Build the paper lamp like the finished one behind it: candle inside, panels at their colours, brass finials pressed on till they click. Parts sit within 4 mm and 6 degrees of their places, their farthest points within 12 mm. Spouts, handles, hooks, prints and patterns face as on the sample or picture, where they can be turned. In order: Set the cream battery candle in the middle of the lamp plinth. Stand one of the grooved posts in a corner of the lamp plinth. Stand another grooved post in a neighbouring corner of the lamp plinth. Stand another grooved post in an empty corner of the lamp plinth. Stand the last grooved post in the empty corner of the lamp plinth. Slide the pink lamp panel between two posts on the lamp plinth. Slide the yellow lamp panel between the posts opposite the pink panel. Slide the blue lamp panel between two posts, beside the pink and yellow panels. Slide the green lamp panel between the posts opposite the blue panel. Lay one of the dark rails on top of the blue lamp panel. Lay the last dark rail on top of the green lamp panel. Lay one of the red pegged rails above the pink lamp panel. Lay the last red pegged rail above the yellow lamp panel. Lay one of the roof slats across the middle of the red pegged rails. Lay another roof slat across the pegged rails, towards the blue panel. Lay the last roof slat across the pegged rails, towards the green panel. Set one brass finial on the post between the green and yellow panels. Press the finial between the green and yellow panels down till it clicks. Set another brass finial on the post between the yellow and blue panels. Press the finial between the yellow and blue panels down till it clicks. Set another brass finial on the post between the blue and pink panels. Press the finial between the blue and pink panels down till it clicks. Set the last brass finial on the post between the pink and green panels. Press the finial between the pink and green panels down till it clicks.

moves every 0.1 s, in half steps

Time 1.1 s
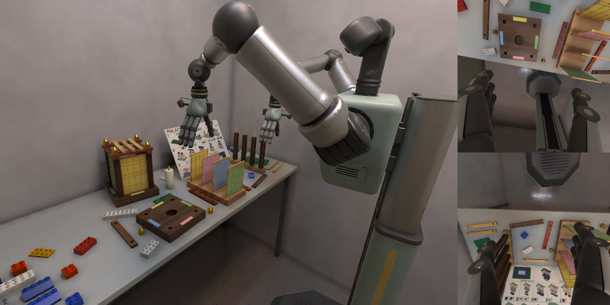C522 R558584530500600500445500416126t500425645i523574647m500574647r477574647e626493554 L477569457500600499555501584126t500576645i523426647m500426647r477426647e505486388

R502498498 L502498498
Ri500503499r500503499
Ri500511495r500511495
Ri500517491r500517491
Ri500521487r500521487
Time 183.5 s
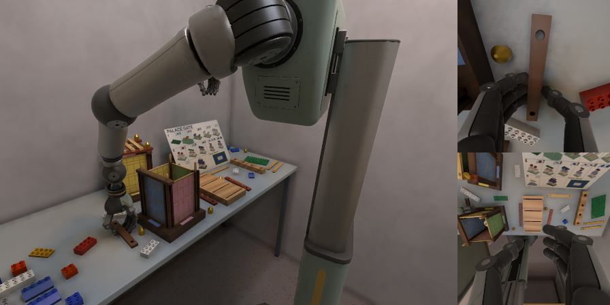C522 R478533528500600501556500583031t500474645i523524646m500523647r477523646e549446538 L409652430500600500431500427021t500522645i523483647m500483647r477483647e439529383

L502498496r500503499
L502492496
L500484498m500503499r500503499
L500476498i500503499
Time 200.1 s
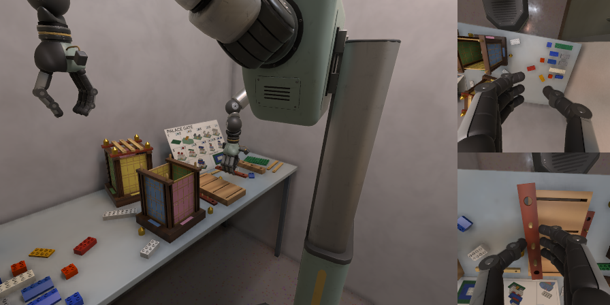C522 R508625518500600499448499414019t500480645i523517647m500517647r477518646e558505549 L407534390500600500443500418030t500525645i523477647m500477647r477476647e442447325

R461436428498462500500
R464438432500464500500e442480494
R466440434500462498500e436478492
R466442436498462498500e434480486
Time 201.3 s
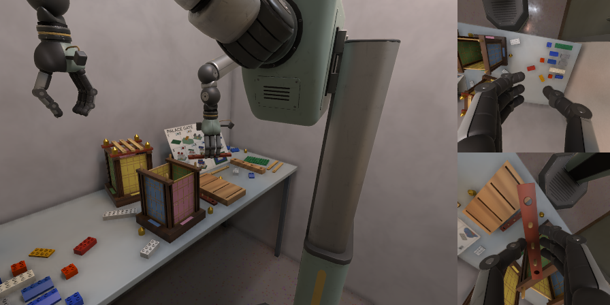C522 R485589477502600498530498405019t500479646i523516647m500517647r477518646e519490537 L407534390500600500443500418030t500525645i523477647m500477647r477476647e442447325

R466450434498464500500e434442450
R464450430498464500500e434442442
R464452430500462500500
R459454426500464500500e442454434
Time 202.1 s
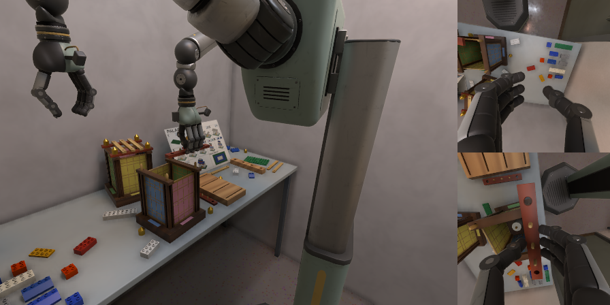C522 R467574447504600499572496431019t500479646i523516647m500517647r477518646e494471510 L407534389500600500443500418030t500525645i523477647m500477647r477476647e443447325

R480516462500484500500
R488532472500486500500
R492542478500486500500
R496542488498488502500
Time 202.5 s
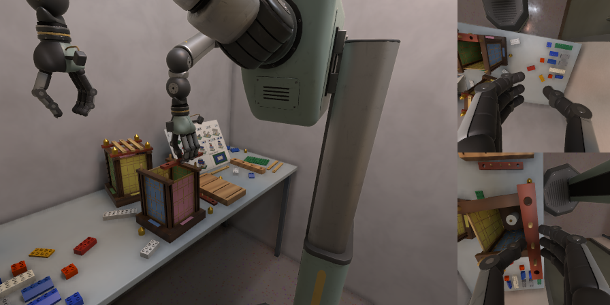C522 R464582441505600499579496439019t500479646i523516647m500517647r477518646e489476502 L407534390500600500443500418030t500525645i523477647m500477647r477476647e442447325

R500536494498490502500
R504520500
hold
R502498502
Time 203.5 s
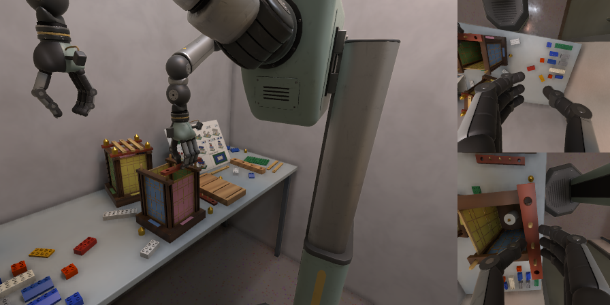C522 R464585441504600499581496442019t500479646i523516647m500517647r477518646e488479501 L407534390500600500443500418030t500525645i523477647m500477647r477476647e443447325

hold
hold
R498500508504500504500
R494502516506502506500
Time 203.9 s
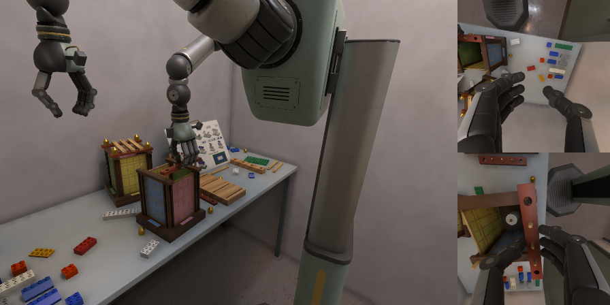C522 R463586443502600501581499441019t500479646i523516647m500517647r477518646e488479501 L407534390500600500443500418030t500525645i523477647m500477647r477476647e443447325

R498502512
R502500506502500502500
hold
hold
R504500500
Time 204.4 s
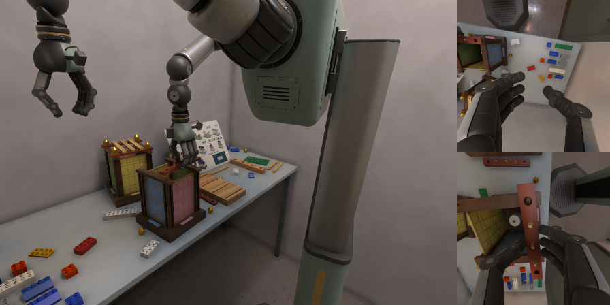C522 R463586444501600502581500441019t500479646i523516647m500517647r477518646e488478501 L407534390500600500443500418030t500525645i523477647m500477647r477476647e443447325

R502504500
R502508500
R504512500500502502500
R504518500
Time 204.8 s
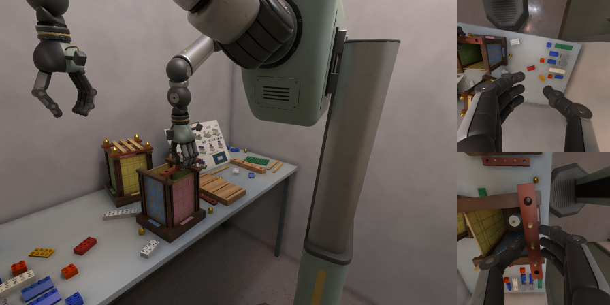C522 R462588444501600502581501441019t500479646i523516647m500517647r477518646e487480500 L407534390500600500443500418030t500525645i523477647m500477647r477476647e443447325

R504522500
R502524500e496514494
R502522500e496512492
R502514500e498510498
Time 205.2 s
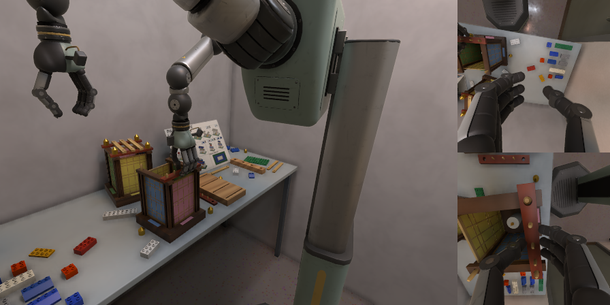C522 R462593444501600502580501440019t500479646i523516647m500517647r477518646e487483499 L407534390500600500443500418030t500525645i523477647m500477647r477476647e443447325

Re498502496
R504502502
hold
Rt500505498i500497499m500497499r500499500
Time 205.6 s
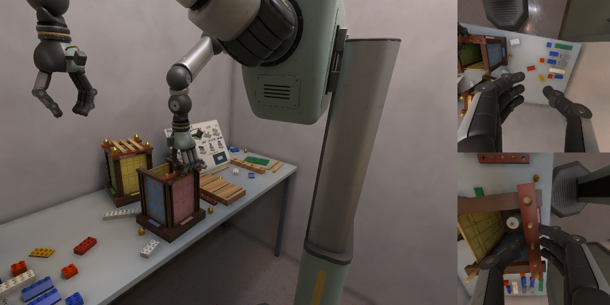C522 R462593444500600502580501441019t500479646i523516647m500517647r477518646e486482499 L407534389500600500443500418030t500525645i523477647m500477647r477476647e442447325

Rt500502500i500499500m500499500
Rt500499500i500501500m500501500r500501500
hold
Rt500499500i500501500m500501500r500501500
Rt500499500i500501500m500501500r500502500
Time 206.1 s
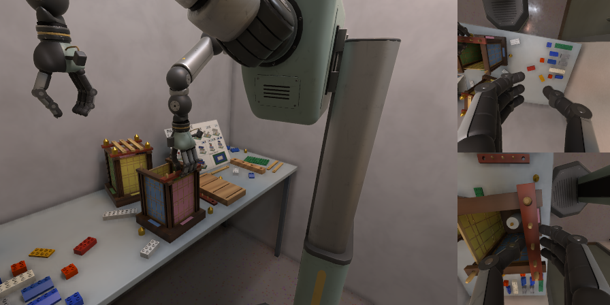C522 R462594444500600502580501441022t500478646i523517647m500518647r477519646e486483499 L407534390500600500443500418030t500525645i523477647m500477647r477476647e442447325

Rt500497500i500503500m500503500r500503500
Rt500495499i500506500m500506500r500505500
Rt500497500m500505500
Rt500499500r500502501
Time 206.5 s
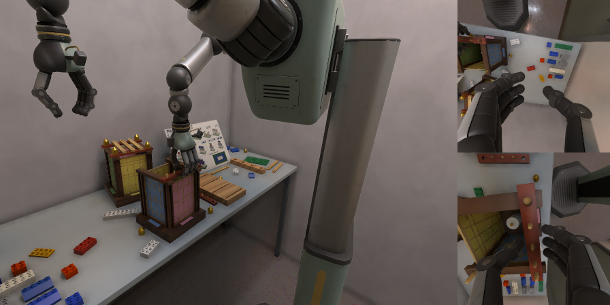C522 R463594444500600502580501441031t500474645i523523647m500523647r477523646e486483499 L407534390500600500443500418030t500525645i523477647m500477647r477476647e442447325

hold
R502488500
R502476500
R502462502
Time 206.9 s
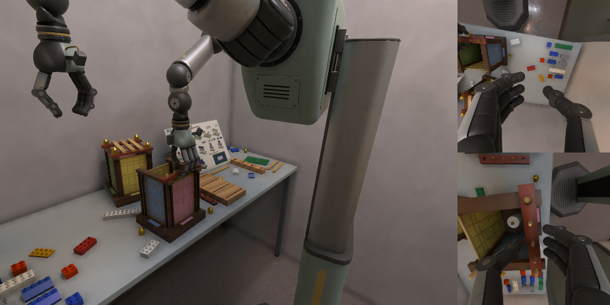C522 R462591444500600502580501440031t500475646i523523647m500524647r477524647e487481500 L407534390500600500443500418030t500525645i523477647m500477647r477476647e442447325

R504454502
R504458502
R502470502
R502484502
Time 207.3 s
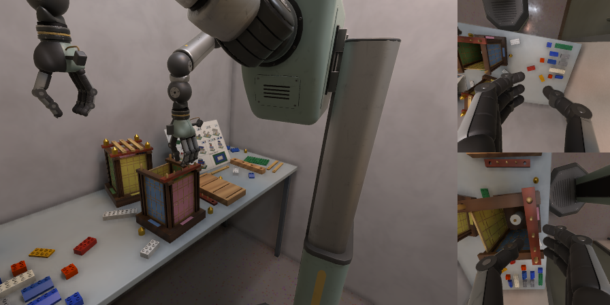C522 R463583444500600502580501440031t500475646i523523647m500524647r477523647e488476501 L407534390500600500443500418030t500525645i523477647m500477647r477476647e442447325

hold
R502498500
hold
Ri500501500r500501500
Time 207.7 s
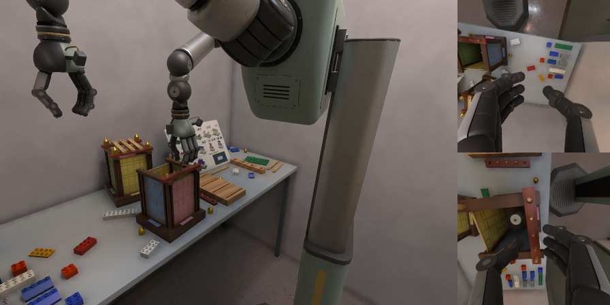C522 R462583444501600502580501440031t500475646i523524647m500524647r477523647e488476501 L407534390500600500443500418030t500525645i523477647m500477647r477476647e442447325

Rt500493502i500512502m500507502r500512502
Rt500476504i500537503m500523504r500534503
Rt500460502i500563492m500539502r500562492
Rt500460499i500558485m500541498r500559485
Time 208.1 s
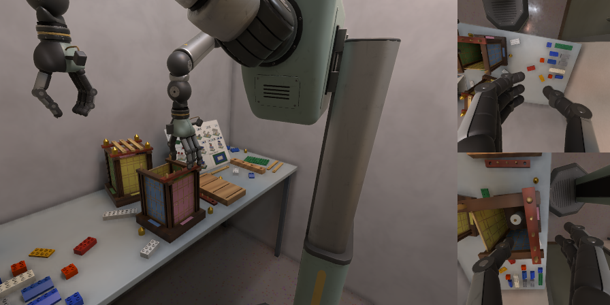C522 R462583444500600502580501440086t500449650i523571648m500553651r477569648e488476501 L407534390500600500443500418030t500525645i523477647m500477647r477476647e442447325

Rt500469495m500529495r500539484
Rt500481495i500515491r500518490
Ri500512491r500511492
Rt500496498i500509493r500508494
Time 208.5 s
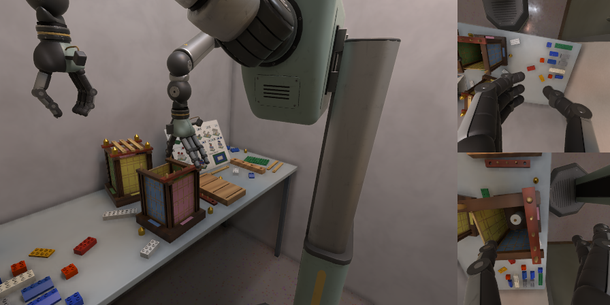C522 R462583444500600502580501440126t500425645i523598633m500573646r477599632e488476501 L407534390500600500443500418030t500525645i523477647m500477647r477476647e442447325

R506498502t500500499m500498500
R510496508t500504499m500494500
R518492518t500505500
R530498530t500505500m500495500
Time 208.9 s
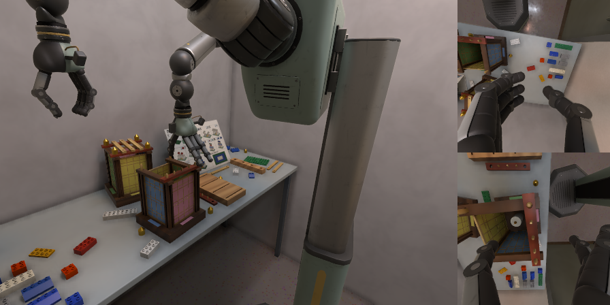C522 R465582446500600502580501440120t500430645i523602630m500568647r477601630e489475503 L407534389500600500443500418030t500525645i523477647m500477647r477476647e442447325

R542508540498500498500t500504500m500495500
R554518552t500504500m500495500
R560524560498502498500t500503500m500495500
R556530560498504498500t500503500m500495500e538514554
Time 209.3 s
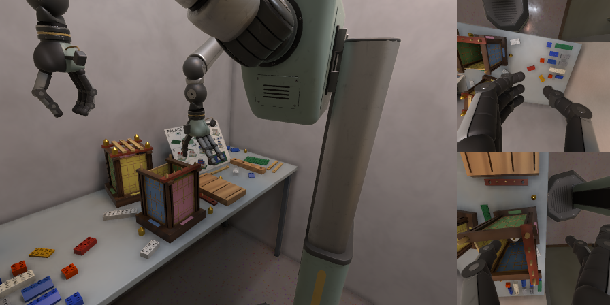C522 R476587457502600501580499440109t500434645i523602630m500561647r477601630e496477514 L407534390500600500443500418030t500525645i523477647m500477647r477476647e442447325

R546536558498502498500t500503500m500495500
R534542558498502498500t500503500m500495500
R524548558498502496500t500503500m500495500
R516558564498502496500t500504500m500495500
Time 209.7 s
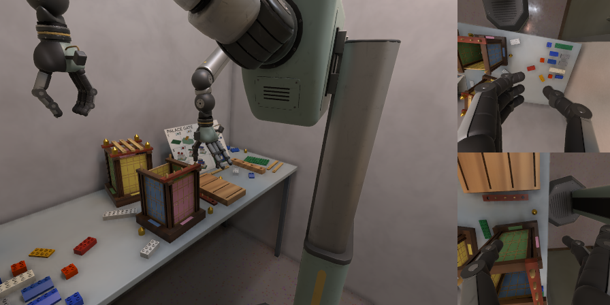C522 R482597470504600499579496438100t500438645i523602630m500555647r477601630e504482525 L407534390500600501443500418030t500525645i523477647m500477647r477476647e443447325

R508566564498504498500t500504500m500495500
R500572564496504498500t500504500m500495500e540558536 Le498498506
R492576564496504498500t500504500m500495500e536564528
R486578564t500504500m500495500e532564520
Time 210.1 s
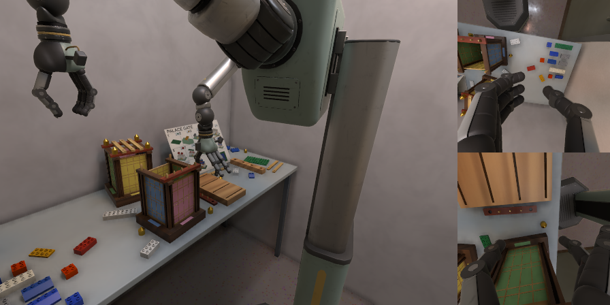C522 R482613484506600496577493436090t500442645i523602630m500550647r477601630e512494532 L407534390500600500443500418030t500525645i523477647m500477647r477476647e443447325

R486580562498502498500t500504500m500495500e524562510
R486582556498504498500t500504500m500495500e514558500
R486582552498504498500t500504500m500495500e506556492
R488578542498502498500t500505500m500495500e506558488
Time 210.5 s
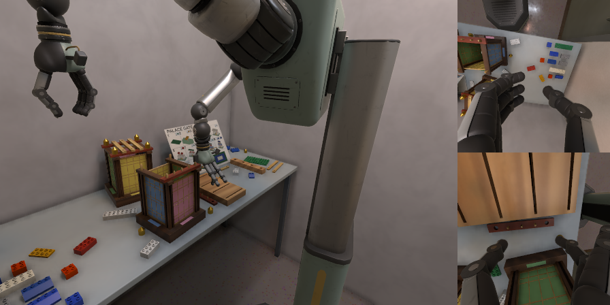C522 R478631496508599494575490435080t500446645i523602630m500544647r477601630e516507533 L407534390500600500443500418030t500525645i523477647m500477647r477476647e443447325

R492570532t500505500m500495500e506558486
R498556518498502500500t500505500m500495500
R500536508t500505500m500495500
R500516504t500505500m500495500
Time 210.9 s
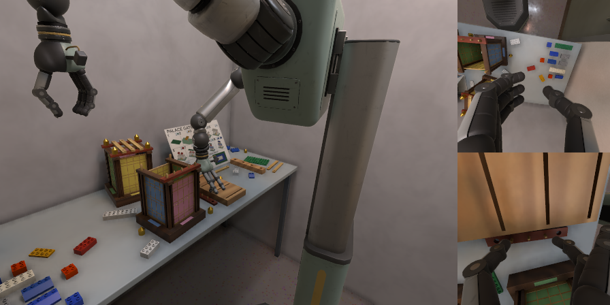C522 R477642500509599493575489435069t500451645i523602630m500538647r477601630e517516530 L407534390500600500443500418030t500525645i523477647m500477647r477476647e443447325

Rm500495500
R502498498t500504500m500495500
Rt500504500m500495500
Rt500504500m500495500
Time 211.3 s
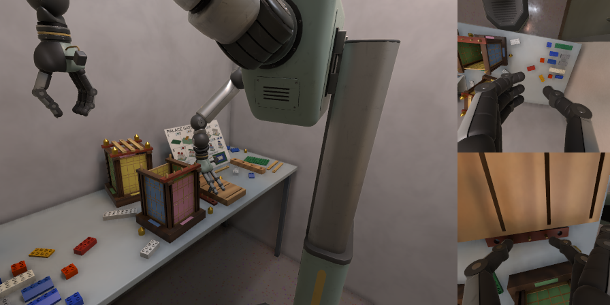C522 R477642500509599493575489435060t500455645i523602630m500533647r477601630e517517530 L407534390500600500443500418030t500525645i523477647m500477647r477476647e443447325

Rt500504500m500495500
Rt500504500m500495500
Rt500505500m500495500
Rt500505500m500495500
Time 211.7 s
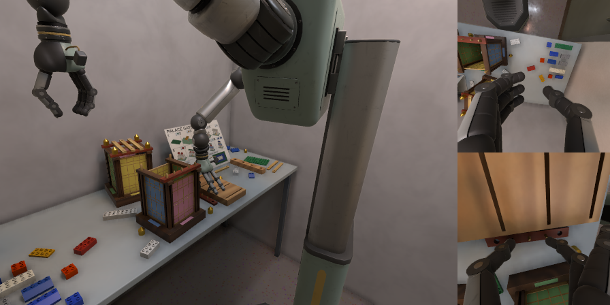C522 R477642500509599493575489435049t500460645i523602630m500527647r477601630e517517530 L407534390500600500443500418030t500525645i523477647m500477647r477476647e443447325

Rt500505500m500495500
Rt500505500m500495500
Rt500505500m500495500
Rt500505500m500495500
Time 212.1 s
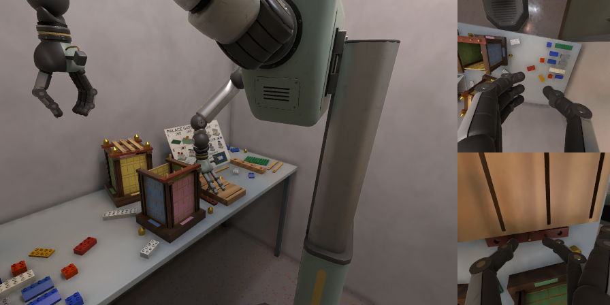C522 R477642500509599493575489435038t500465645i523602630m500521647r477601630e517516530 L407534390500600500443500418030t500525645i523477647m500477647r477476647e443447325

Rt500506500m500495500
Rt500506500m500495500
Rt500506500m500495500
Rt500506500m500495500
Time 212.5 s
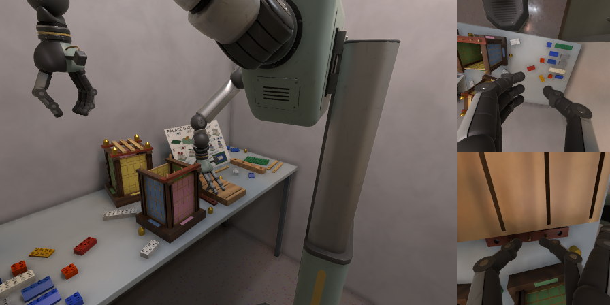C522 R477642500509599493575489435026t500471645i523602630m500515647r477601630e517516530 L407534390500600500443500418030t500525645i523477647m500477647r477476647e443447325

Rt500506500m500495500
Rt500506500m500495500
Rt500506500m500495500
Rt500506500m500495500
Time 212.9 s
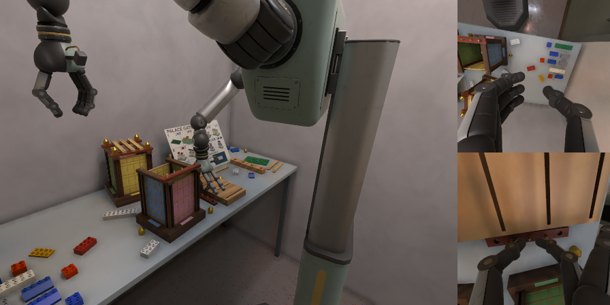C522 R477642500509599493575489435014t500478645i523602630m500510647r477601630e517516530 L407534390500600500443500418030t500525645i523477647m500477647r477476647e443447325

Rt500506500m500495500
Rt500506500m500495500
Rt500506500
R502500500t500506500
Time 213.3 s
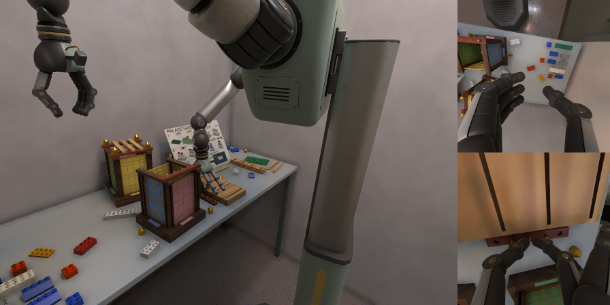C522 R477642500509599493575489435002t500485645i523602630m500505647r477601630e517516530 L407534390500600500443500418030t500525645i523477647m500477647r477476647e443447325

R500508504t500506500
R496520506t500506500
R496526504t500506500
R498524502t500503499m500497499
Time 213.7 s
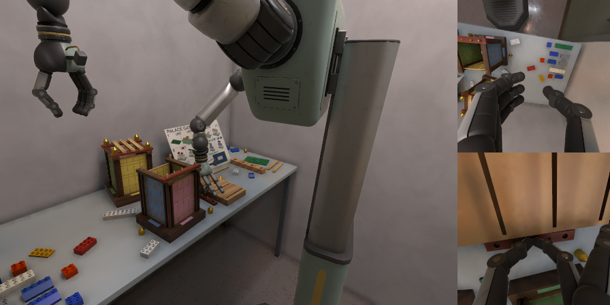C522 R476646501509599493575489435000t500490646i523602630m500505647r477601630e516519528 L407534390500600500443500418030t500525645i523477647m500477647r477476647e443447325

R496518496t500511494i500499501m500483491r500499500
R492510488t500510495i500494505m500486493r500493506
R488502482t500503498i500493506m500493497r500491507
R486500480500502500500t500511495i500493505m500482491r500496503
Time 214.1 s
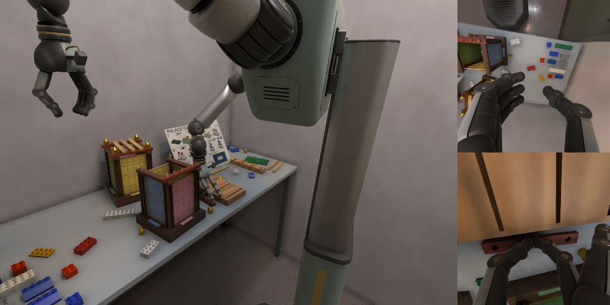C522 R474648498508599493575489435000t500491644i523597634m500503646r477593637e514521525 L407534390500600500443500418030t500525645i523477647m500477647r477476647e443447325

R486496482t500521489i500495504m500468479
R490492486t500523487i500494504m500468476r500497502
R496482494t500517491i500493504m500475484r500493504
R502472500t500514493i500493504m500478487r500493504
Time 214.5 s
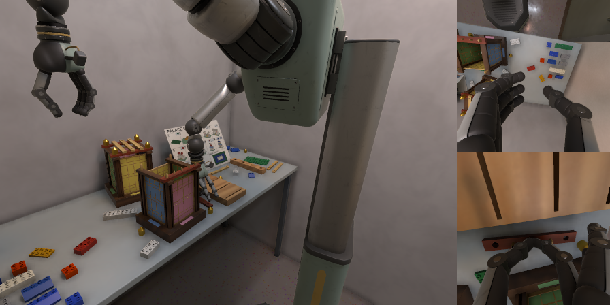C522 R472646496509599493574489434000t500492644i523589640m500503646r477589640e512521524 L407534390500600500443500418030t500525645i523477647m500477647r477476647e443447325

R504476504t500517491i500493504m500473483r500494504
Rt500521488i500493504m500468478r500493504
Rt500523486i500493504m500465474r500495503
Rt500526484m500462470r500498501
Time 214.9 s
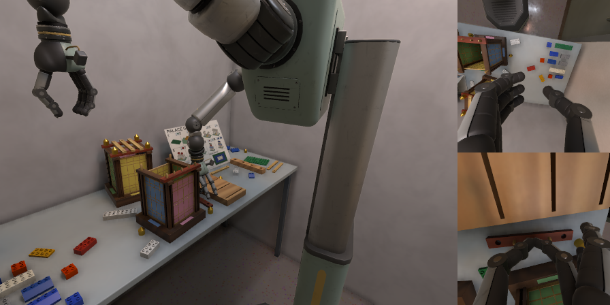C522 R472644496509599493574489434000t500493644i523581644m500503646r477582644e513519525 L407534390500600500443500418030t500525645i523477647m500477647r477476647e443447325

Rt500528481i500497501m500459465r500499500
Rt500524485i500495502m500464471r500496502
R502494500t500517489i500493503m500471479r500493503
R502486500t500511493i500493503m500479487r500493503
R502478500t500504497i500493503m500489494r500493503
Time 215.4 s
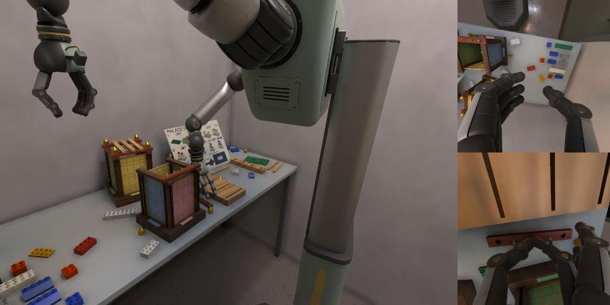C522 R472642496509599493574489434000t500492643i523574647m500503646r477576646e513519526 L407534390500600500443500418030t500525645i523477647m500477647r477476647e443447325

R502476500t500498500m500499499r500495502
R502478500i500505498r500502499
Ri500512494m500499499r500510495
R502496500t500500499i500515493r500513493
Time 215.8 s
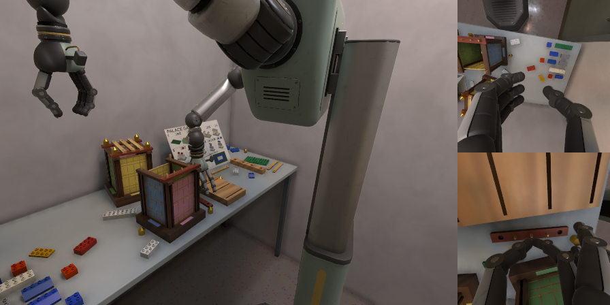C522 R472639496509599493574489434000t500490644i523576646m500505646r477576646e513516527 L407534390500600500443500418030t500525645i523477647m500477647r477476647e443447325

Ri500512494r500512494
Ri500508495r500508495
Rt500499501m500499500
Rt500488505i500499500m500514505r500499500
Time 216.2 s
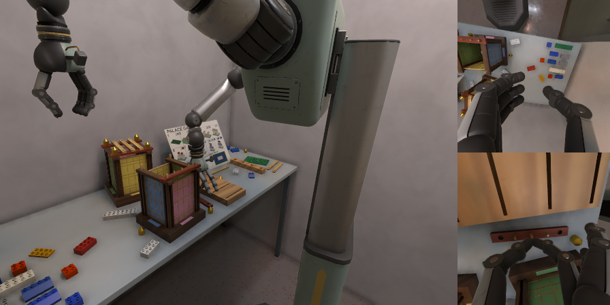C522 R472639496509599493574489434000t500489643i523587640m500505646r477588640e513516527 L407534390500600500443500418030t500525645i523477647m500477647r477476647e443447325

Rt500466508i500493504m500541508r500493504
Rt500446504i500488506m500553505r500488506
Rt500447498i500488506m500551498r500488506
Rt500461494
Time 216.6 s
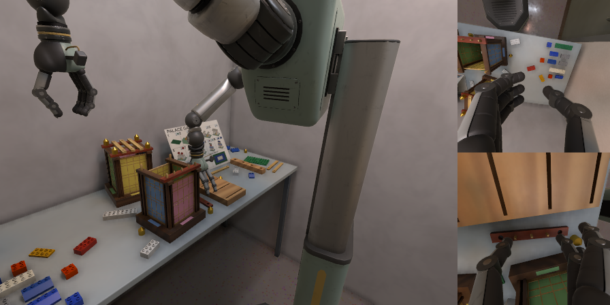C522 R472639496509599493574489434093t500444651i523578645m500555653r477578645e513516527 L407534390500600500443500418030t500525645i523477647m500477647r477476647e443447325

hold
Rt500490496m500509496
Rm500507496
R502496500502502500500t500501499i500497500m500502497r500497500
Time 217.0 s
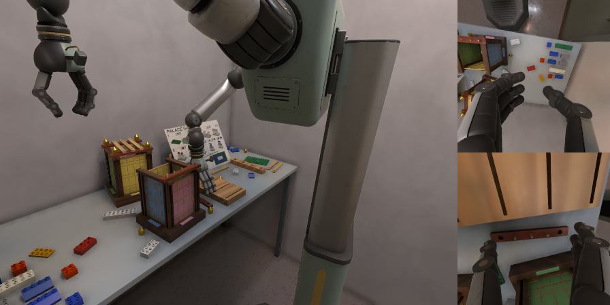C522 R472639496509599493574489434126t500424646i523574647m500572648r477574646e513516527 L407534390500600500443500418030t500525645i523477647m500477647r477476647e443447325

R502492500502512502500t500506499i500494500m500496498r500493500
R502488500500522502500t500510499i500491500m500491499r500491500
R504486502502530502500t500510499i500490500m500490500r500490500
R504484502502534500500t500509500i500490500m500490500r500490500
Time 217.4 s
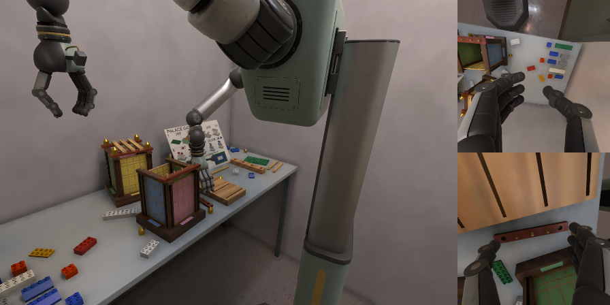C522 R472637496506600493564491424112t500434645i523564647m500564647r477564647e516516529 L407534390500600500443500418030t500525645i523477647m500477647r477476647e443447325

R502486500502534500500t500508500i500490500m500490500r500490500e508496506
R500486500502534502500t500507500i500489500m500489500r500489500e506496506
R500486498502534502500t500506500i500489500m500489500r500489500
R500490496502534500500t500506500i500489500m500488500r500489500
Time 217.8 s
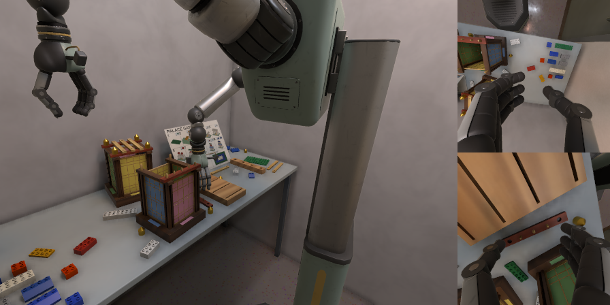C522 R471634496504600493542492410091t500442646i523551647m500551647r477551647e518515531 L407534390500600500443500418030t500525645i523477647m500477647r477476647e443447325

R500500496502532500500t500507500i500489500m500488500r500489500
R500506498502532502500t500508499i500489500m500489500r500488500
R500508498502534502500t500509499i500489500m500489500r500488500
R500508498502536500500t500510500i500488500m500489500r500488500
